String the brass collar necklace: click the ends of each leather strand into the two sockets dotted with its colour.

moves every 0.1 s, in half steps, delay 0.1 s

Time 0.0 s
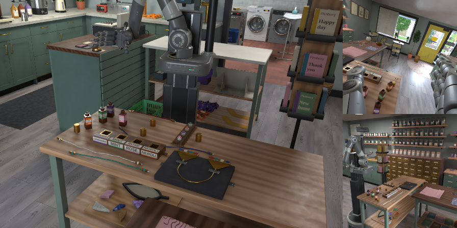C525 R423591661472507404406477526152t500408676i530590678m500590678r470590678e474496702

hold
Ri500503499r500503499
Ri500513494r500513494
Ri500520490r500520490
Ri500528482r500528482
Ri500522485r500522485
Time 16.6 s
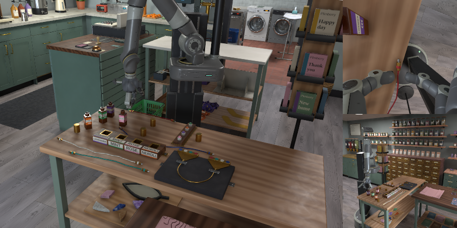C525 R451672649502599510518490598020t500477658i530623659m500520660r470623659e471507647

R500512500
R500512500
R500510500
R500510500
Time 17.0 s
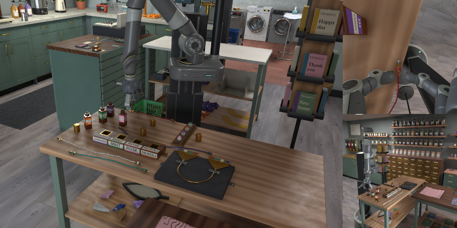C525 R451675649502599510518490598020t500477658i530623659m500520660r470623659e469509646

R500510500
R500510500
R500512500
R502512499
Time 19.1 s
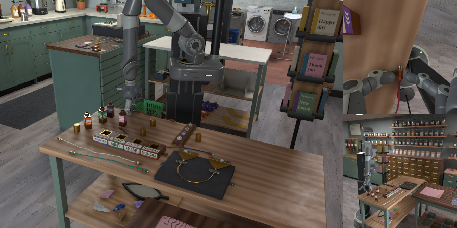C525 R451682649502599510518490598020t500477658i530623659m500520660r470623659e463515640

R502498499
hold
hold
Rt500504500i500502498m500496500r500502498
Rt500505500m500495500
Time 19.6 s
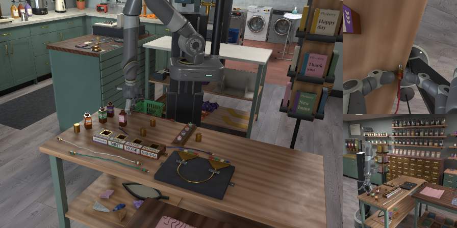C525 R451682649502599510518490598020t500477658i530623659m500520660r470623659e463515640

Rt500505500m500495500
Rt500504500m500495500
Rt500504500m500495500
Rm500495500
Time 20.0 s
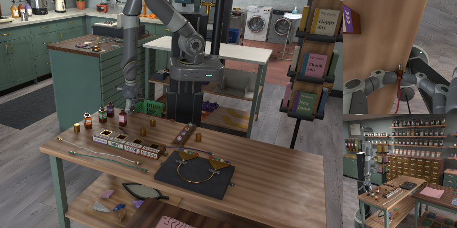C525 R451682649502599510518490598009t500482658i530622660m500514660r470622660e463515640

Rt500504500m500495500
Rt500504500m500500499
Rt500502498i500502498m500495497r500502499
Ri500500499r500500499
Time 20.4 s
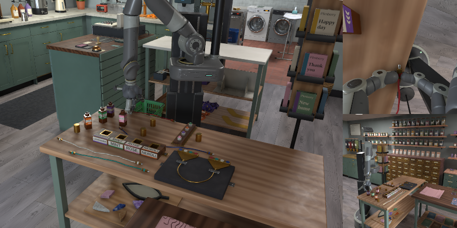C525 R451682649502599510518490598004t500485659i530622660m500512660r470622660e464515640

R501498502t500502498i500499500m500493497r500499501
R501492502r500496503
R500484500t500504498i500502498r500495504
R500476500i500503497m500493497r500496503
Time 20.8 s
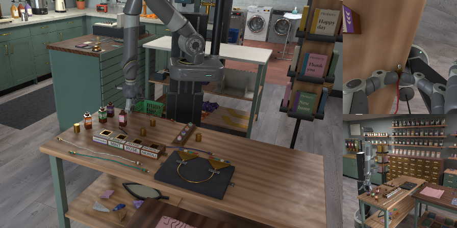C525 R451681649502599510518490598004t500484658i530616664m500511660r470620661e464514641

R500470500t500505497i500503497m500492496r500496503
R502466499
R502468499t500506497i500504497m500490495r500496503
R500482500
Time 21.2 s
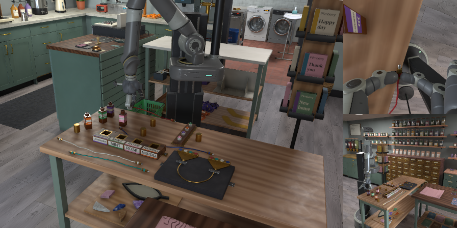C525 R451674649502599510518490598004t500484658i530614666m500511660r470616664e469509645

R498494501t500507496i500503497m500489494r500497502
hold
R500500500t500508496m500487493r500497502
hold
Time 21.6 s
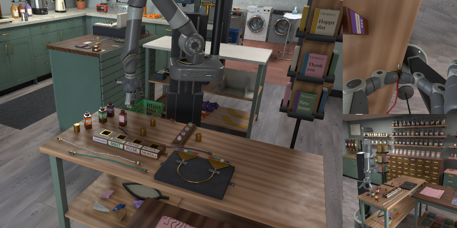C525 R451672649502599510518490598003t500484658i530613667m500511661r470613666e471507646

R502500499502500499500t500509495i500503497m500486491r500497502
R501496498504500499500
R505492495508500500500t500510494i500504497m500484490r500497502
R509488493512498499500
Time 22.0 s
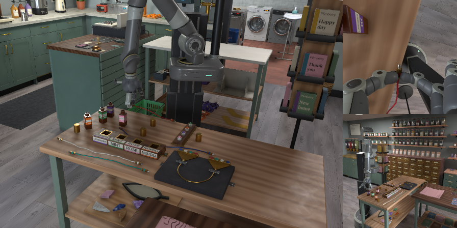C525 R452672649502599512518488598003t500484658i530610669m500511661r470610668e471507645

R512484490514498498500t500511494i500504497m500483489r500497502
R513476486516500498500
R517468479518500497500t500512493i500502498m500481488r500497502
R523460471520500496500e541484468
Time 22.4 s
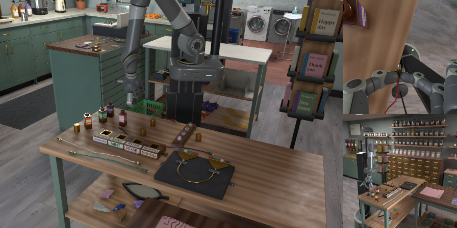C525 R454667647504597523517477596003t500484658i530611668m500511661r470607670e477505637

R528452465520500496500i500502498m500480486r500497502e547480476
R531444462520498496500t500513492m500479486r500497501e553478481
R537436456522498496500e556478486
R542430451521498494500i500504497m500478485r500497501
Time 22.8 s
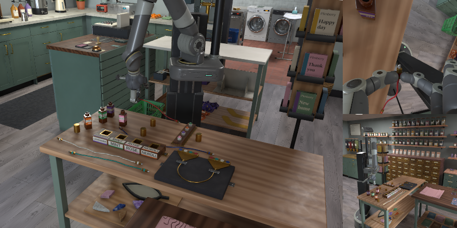C525 R460658640505593535516464592003t500485658i530607671m500511661r470604672e488501631

R541426447517498495500t500514491m500477484r500498501
R543422446515500496500
R545420446513498496500t500515490i500504497m500476483r500497502
R547420445512498497500
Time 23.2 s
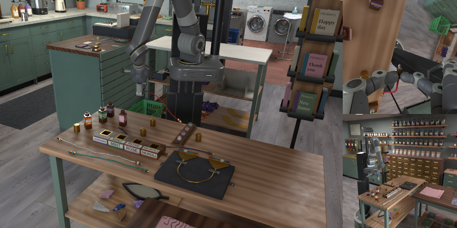C525 R470639628507587549514451586003t500485658i530606671m500511661r470601673e501495631

R547420445t500516490i500503498m500475482r500497502
R545420448503500497500
R545420446501498498500t500517489m500474480r500497501
R545420446501498498500
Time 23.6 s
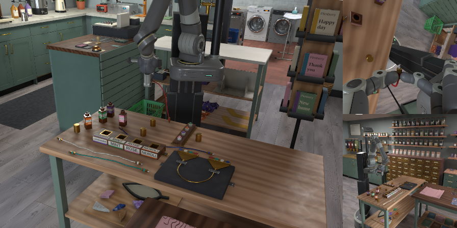C525 R480621616506585552512447584003t500485659i530606672m500511661r470598675e512491636

R547420445501498498500
R545422446501498498500i500502499m500473480r500499501
R547428445501496498500
R549436445501494498500
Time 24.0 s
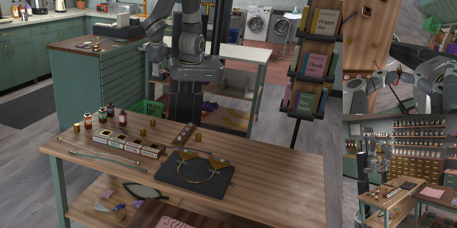C525 R491604604505585553510447584003t500485659i530607671m500511661r470596676e519488642

R551446446499492498500
R555458445499488498500
R559474444501484498500
R561488443502480499500
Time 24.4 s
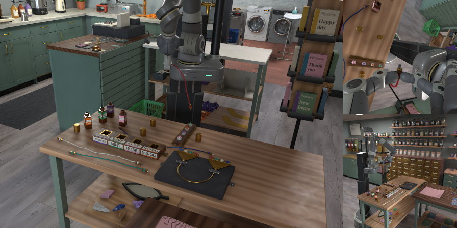C525 R502593593502585553503447585003t500485659i530608670m500511661r470596676e522488641

R563502443500476500500
R567514444499472498500
R572526444499470498500e498516449
R571536442500468500500e498518442
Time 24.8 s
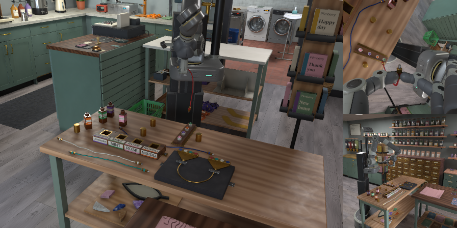C525 R517594580491584553487446583003t500485659i530608670m500511661r470595676e523490633

R571542442498466499500
R575546443498464499500
R576548445498464499500
R575548443499462498500
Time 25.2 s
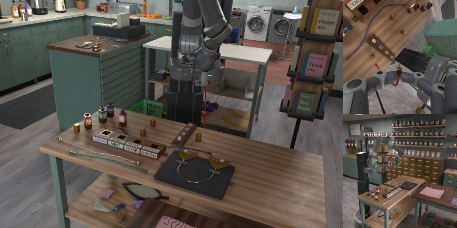C525 R530602569479584550468446578003t500485659i530608670m500511661r470595676e525495619

R573548442499462498500
R573548444498464501500
R570550445498464501500
R566552446498464499500e534548445
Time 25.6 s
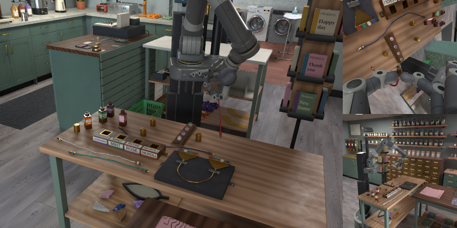C525 R547613557467584543447446566003t500485659i530608670m500511661r470595676e532504604

R558556448498466499500e531548450
R551558452498468499500
R540564457498472499500
R529570463498476499500
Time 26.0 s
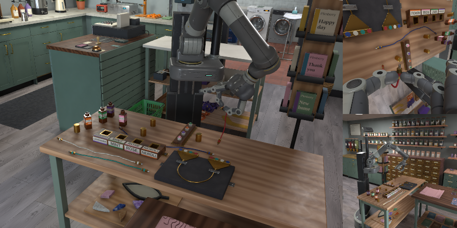C525 R561626544456584532431446548003t500485659i530608670m500511661r470595676e540516592

R516576468498478499500
R506580471498480499500e511548466
R496582478498484501500
R487580485498488501500
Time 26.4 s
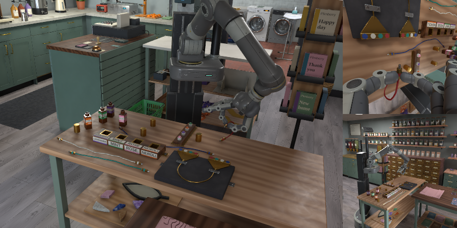C525 R565644537452584524424446537003t500485659i530608670m500511661r470595676e546527583

R484576488498492499500
R481568493499494498500
R482560495499496498500
R484550496498496499500e491526484
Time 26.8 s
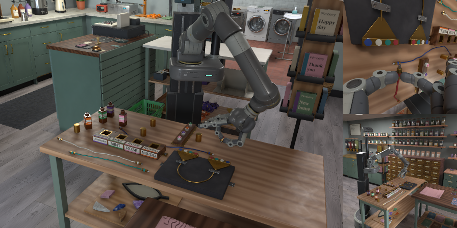C525 R562658535451584522422446532003t500485659i530608670m500511661r470595676e547536578

R489538497
R491526498500498500500
R493518498500498500500
R496510499
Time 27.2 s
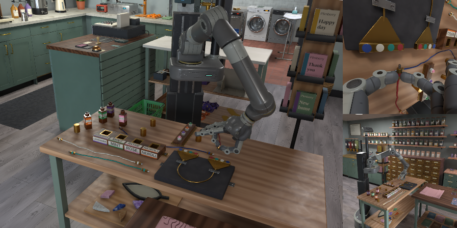C525 R559668535450584520421446531003t500485659i530608670m500511661r470595676e546541575

R498504501
hold
hold
R496506499
R489514497500498500500
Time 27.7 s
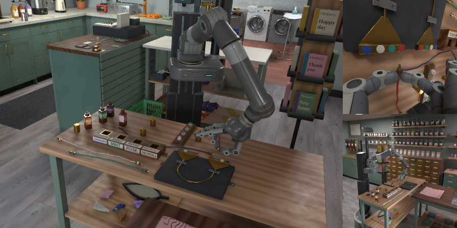C525 R559669535450585520421447531003t500485659i530608670m500511661r470595676e546542575

R484522494
R484526494499498498500
R486522496
R489514497
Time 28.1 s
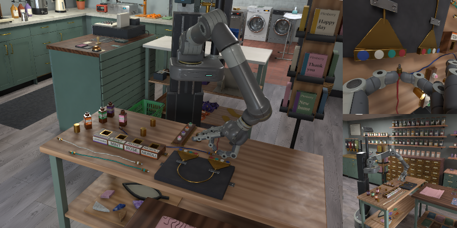C525 R556673534451585519421447530003t500485659i530608670m500511661r470595676e545544573

R494506500498500501500
R498502501
hold
hold
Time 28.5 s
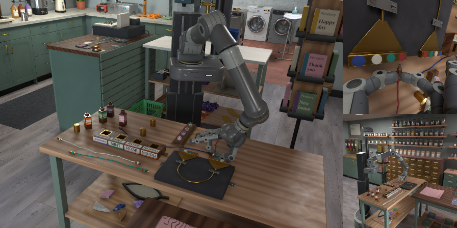C525 R555675533451585518421447530003t500485659i530608670m500511661r470595676e544545573

R499500498
R498500492
R495500491502502499500
R495500491
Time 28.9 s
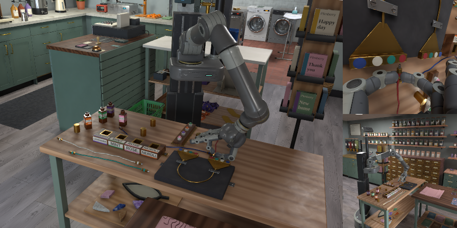C525 R554675532451585518421447530003t500485659i530608670m500511661r470595676e544545573

R495500491500500500500
R497498490
R497498490t500516490m500473479r500499500
R495500489
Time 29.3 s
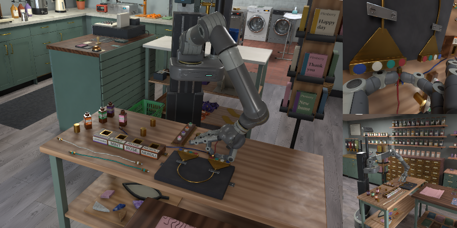C525 R554675530451585519421447530003t500485659i530608670m500511661r470595676e544547572

R497498488
R497498488
R496498487
R496498485
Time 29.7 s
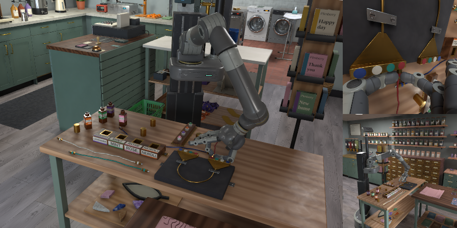C525 R553675529451585520421447530003t500485659i530608670m500511661r470594676e544547572

R493498483
R493498481
R493498483
hold
